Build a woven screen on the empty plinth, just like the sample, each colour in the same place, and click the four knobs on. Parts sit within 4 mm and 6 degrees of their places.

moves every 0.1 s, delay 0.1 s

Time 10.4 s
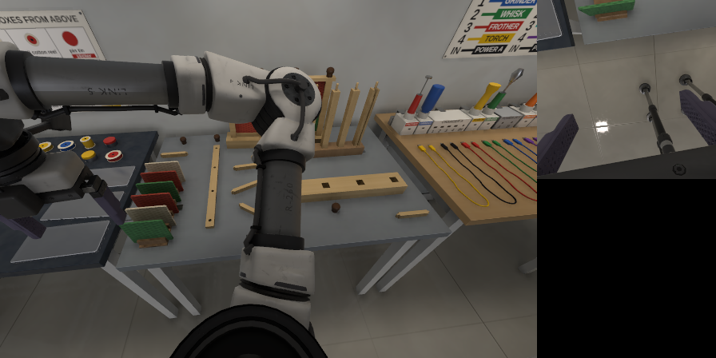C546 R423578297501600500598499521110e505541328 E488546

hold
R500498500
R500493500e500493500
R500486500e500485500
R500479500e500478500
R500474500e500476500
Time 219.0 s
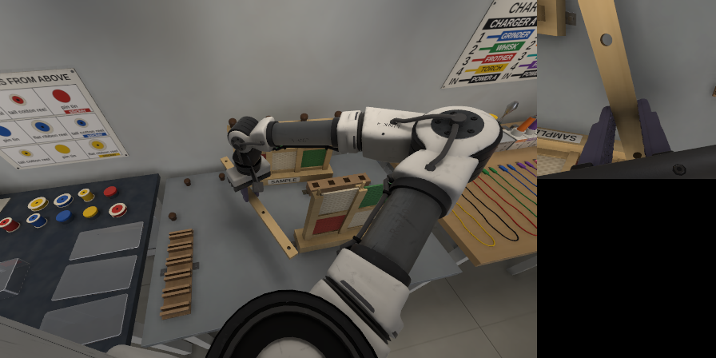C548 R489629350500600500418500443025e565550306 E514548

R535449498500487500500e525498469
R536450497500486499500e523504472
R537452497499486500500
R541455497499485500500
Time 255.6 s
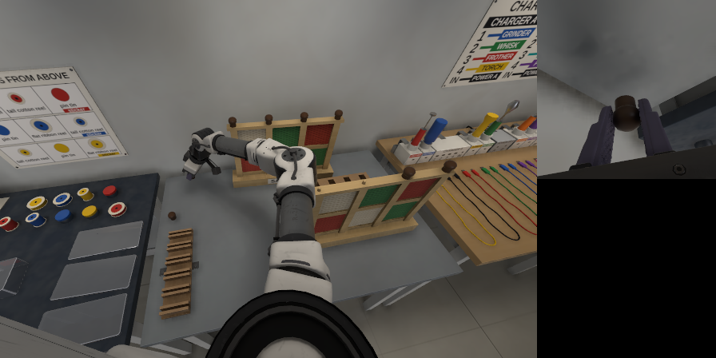C548 R425659397455588514473501404026e521586335 E514548

R545469472499495500500
R545470472499495500500
R545470472499495500500
R545469472499495500500
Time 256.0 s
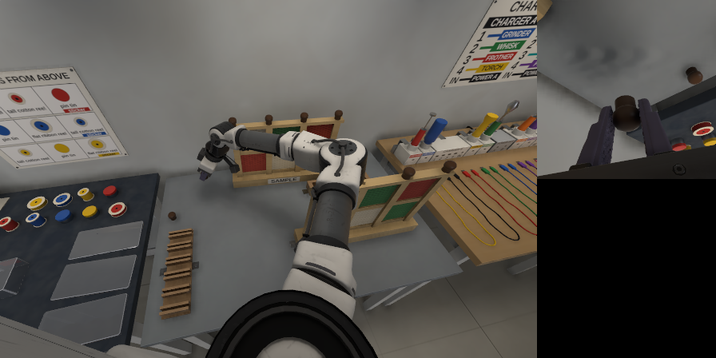C548 R443647386454588510479501402026e542578328 E514548

R545468472500496500500
R545469472500495500500
R546469473499495501500
R546469475499495500500
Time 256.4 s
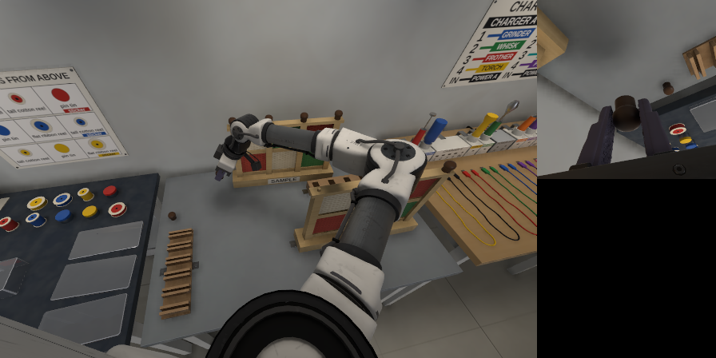C548 R461635375454588508485501401026e560571316 E514548

R547468476500495500500
R547467477500495500500
R547467478499495500500
R547467479499495500500
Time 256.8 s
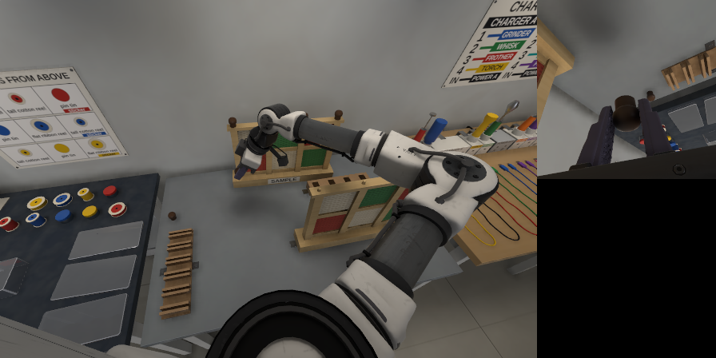C548 R479623365453588505491500400026e574566301 E514548

R548467481500495500500
R549467482500495500500
R549466483500495500500
R549466484499495500500
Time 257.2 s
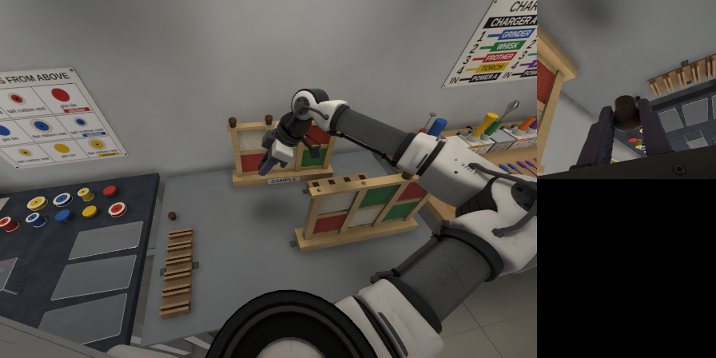C548 R498610358453588502497501400026e583563286 E514548

R549466486499495500500
R550466487500495500500
R550465489500494500500
R550465489500494500500
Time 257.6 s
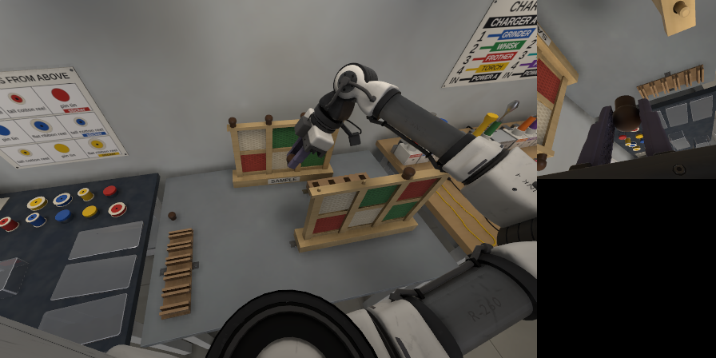C548 R518596352454589499504500400026e587561274 E514548

R550465490499495500500
R550465490500495500500e502489484
R551465491500495500500e500487488
R551468491500494500500e500490490
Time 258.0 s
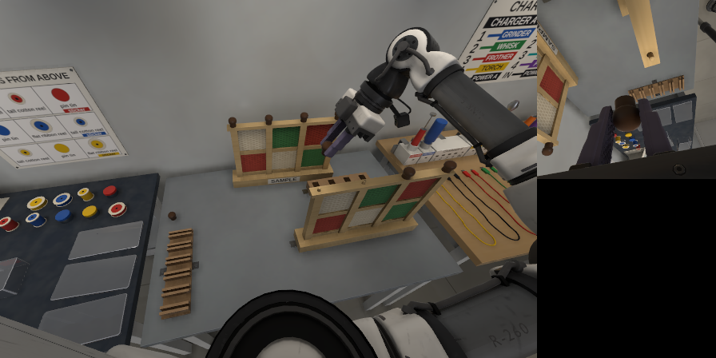C548 R538582348454589495511500401026e588557267 E514548

R551477491499495500500e500492492
R549490491500495500500e499487489
R541510492500496500500e501495488
R532527494500497500500e504508490
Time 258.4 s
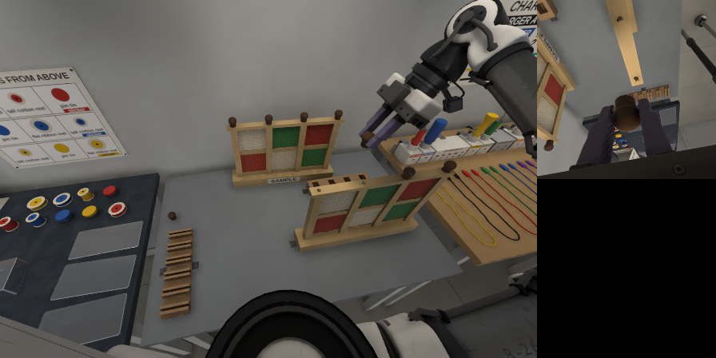C548 R556578345454588492517500402026e588554263 E514548

R519541497500498500500e507522493
R510545499e506522494
R503539500
R501528500
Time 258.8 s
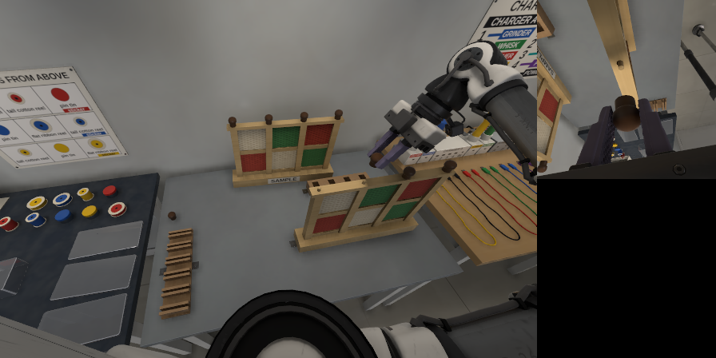C548 R562593344454588491519500402026e591562260 E514548

R500515500
hold
hold
hold
R500506501
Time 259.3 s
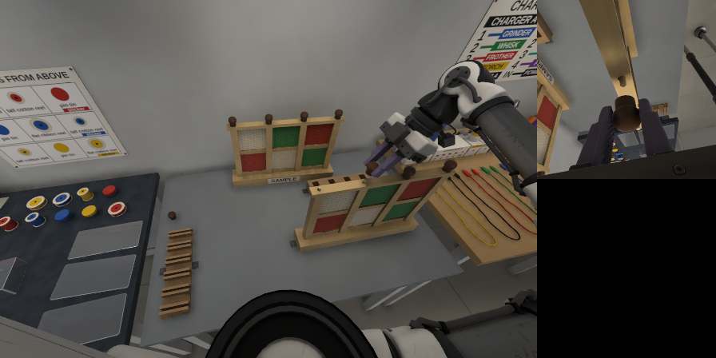C548 R562597344454588491519500402026e591564260 E514548

R500512503
R500516503e501504503
R500515502
R500513501
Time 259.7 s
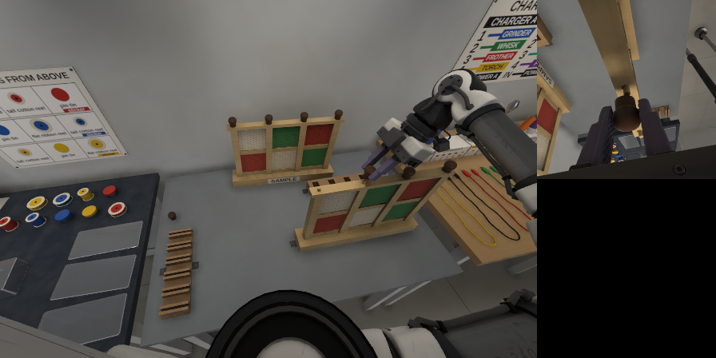C548 R562604345454588491519500402026e591566260 E514548

R501512500
R501511501
R500515500
R500519501
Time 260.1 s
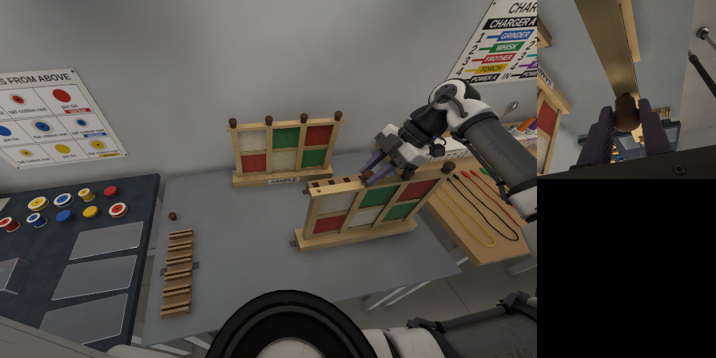C548 R562606345453588492519501402027e592568261 E514548

R500520501
R498513500
hold
hold
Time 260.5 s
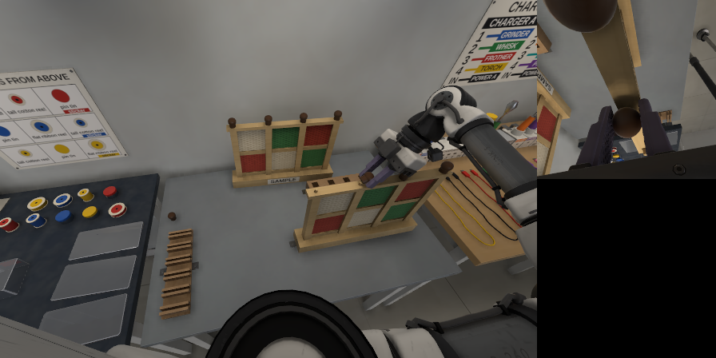C548 R563609345454588491519500402026e592570260 E514548

hold
R495501500
R495497500
hold
R495497500
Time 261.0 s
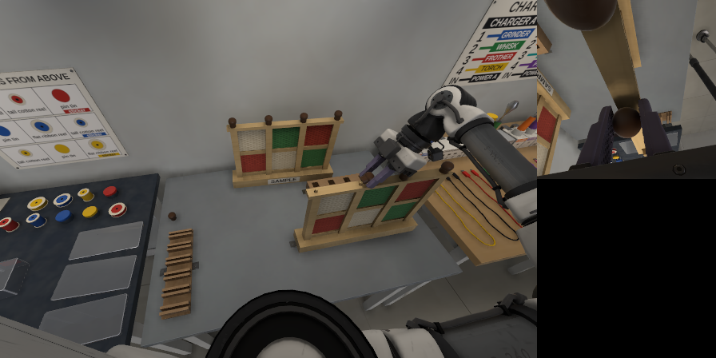C548 R563609345455589491519500402027e592569260 E514548

hold
hold
R497500500
R497500500500499501524
hold
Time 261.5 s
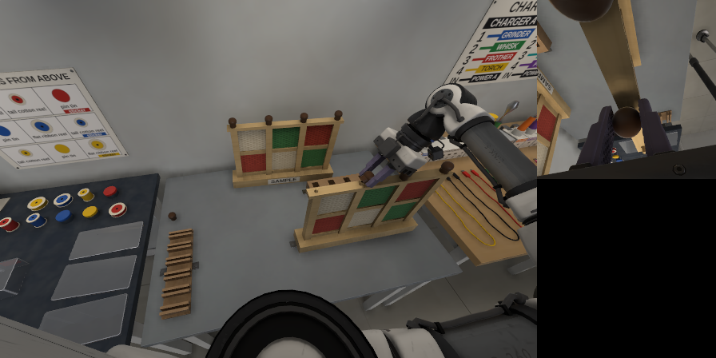C548 R562608345454589491519500402026e592569260 E514548

hold
hold
hold
hold
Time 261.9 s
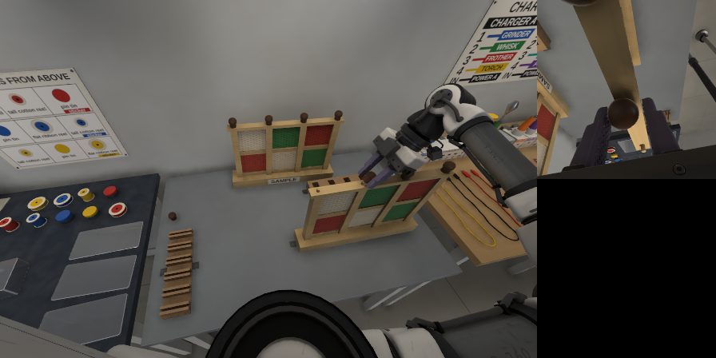C548 R562608345454588491520500402049e592569260 E514548

hold
hold
R500495500
R500485500
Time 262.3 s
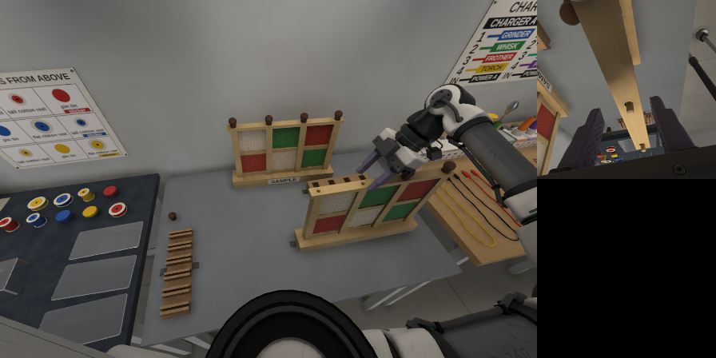C548 R562608345454588491520500402050e592569260 E514548

R499474500
R495468500500500499500
R486472502
R472484503500500498500
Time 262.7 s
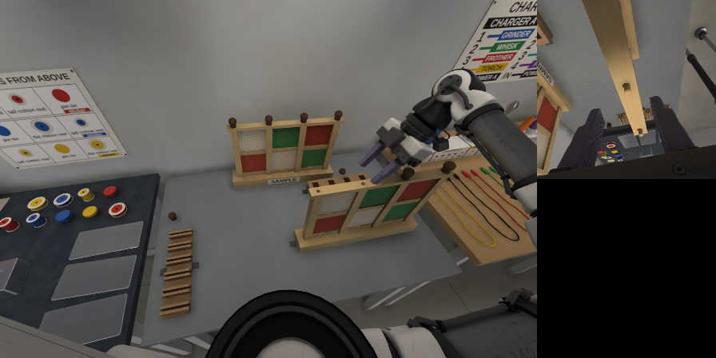C548 R561598345455589491520500402050e591563261 E514548

R459496505500500496500e497489508
R449504506501500495500e496489511
R444507506501500495500e495489515
R443508506501500496500e494492518
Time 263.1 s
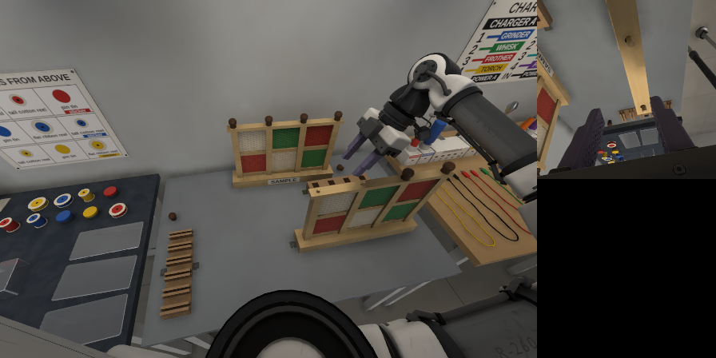C548 R544597347459591492520500402050e589560266 E514548

R443507506501500496500e492491523
R443508506501500496500e489489527
R443508506501500495500
R443510507501500495500
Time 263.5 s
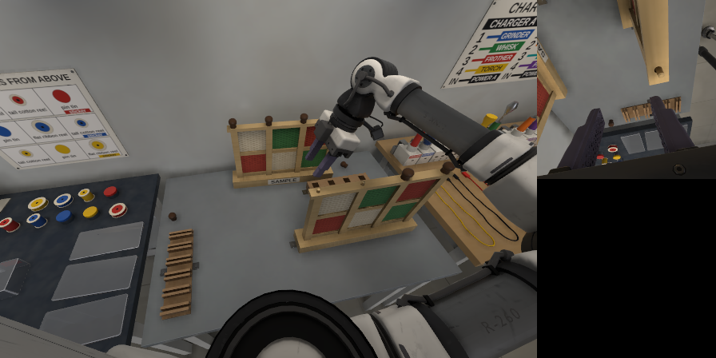C548 R521601349465594492520499402050e585555277 E514548

R444512507502500495500
R444514506502500496500
R445517505501500496500
R445519506501500496500
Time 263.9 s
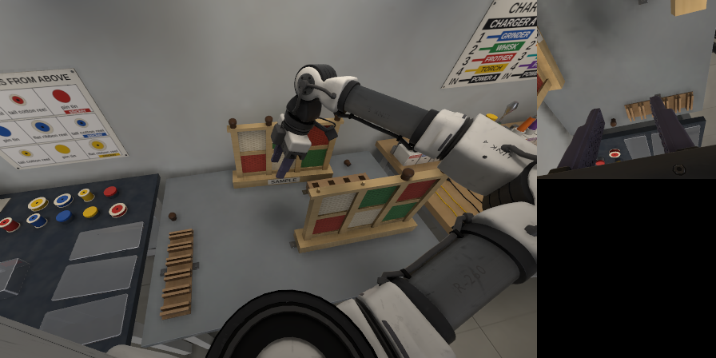C548 R499606352472596494520500402050e577551292 E514548

R446521506501500495500
R447523506501500495500
R448525505501500496500
R449527505501500496500
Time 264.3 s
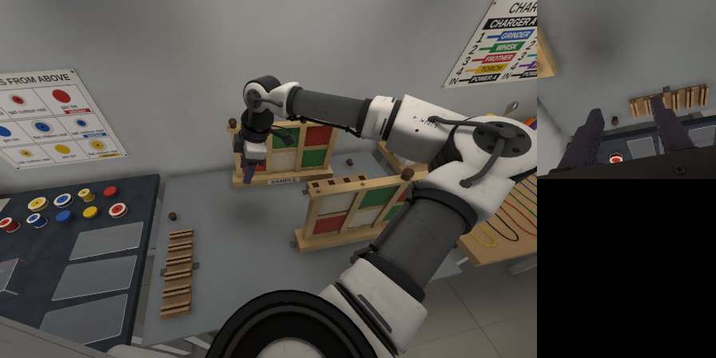C548 R477614354479598495520499402050e563550308 E514548

R451529505502500496500
R452531506502500496500
R453533505501500496500
R453535505501500496500
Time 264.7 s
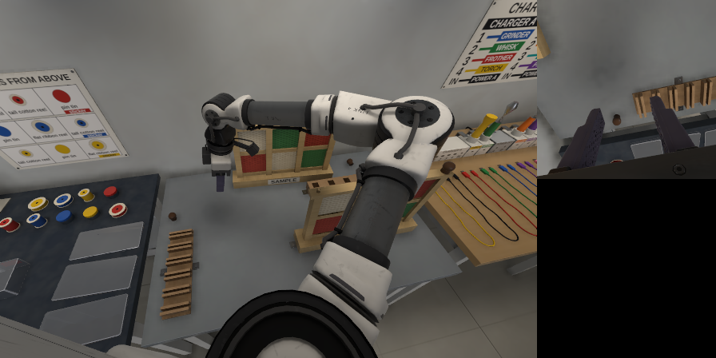C548 R458626356485599497520500402050e545553322 E514548

R454536505501500496500
R454536504501500497500
R454535505501500497500
R455535505501500496500
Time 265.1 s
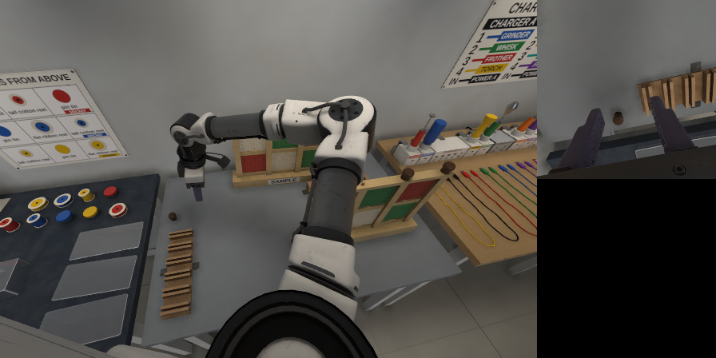C548 R439640358490599497520499402050e525560332 E514548

R455536505502500496500
R455536504502500496500
R456535504501500496500
R458533505501500496500
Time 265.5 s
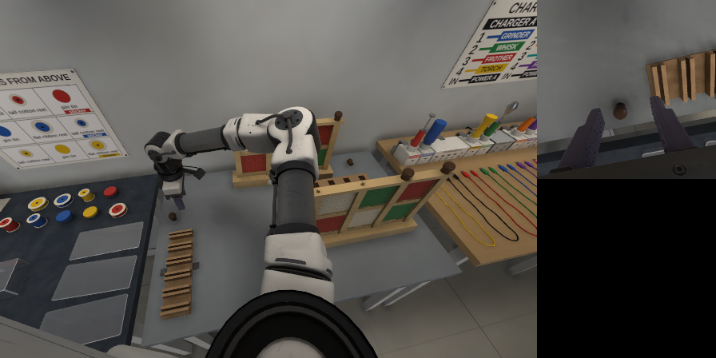C548 R421655360496600499520500402050e503569337 E514548

R464528504501500497500
R473521503501500498500
R484512502
hold
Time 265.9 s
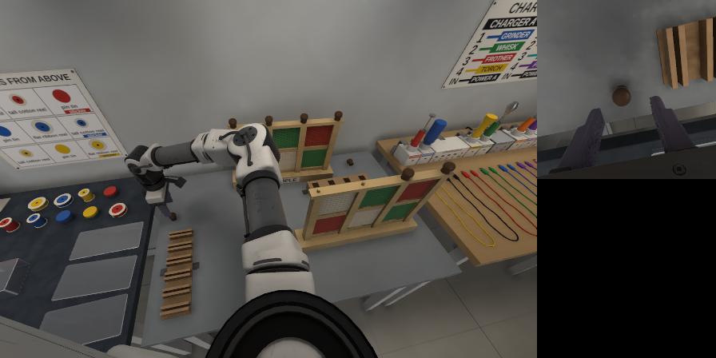C548 R408665361500600499520499402050e489577336 E514548

R499501501
hold
hold
R500510502
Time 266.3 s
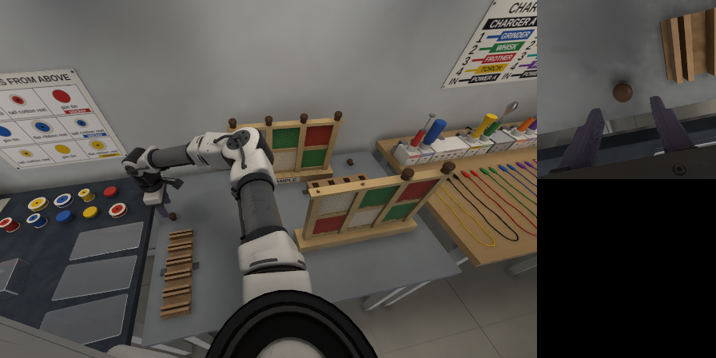C548 R407666362500600500520500402050e488577336 E514548

R500520503
R500530503
R500533503
R500529501
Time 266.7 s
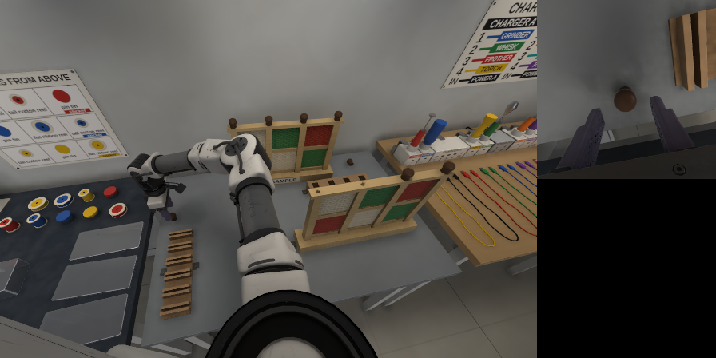C548 R407676363500600500520500402050e486583335 E514548

R500521500
R500510500
hold
R500500500
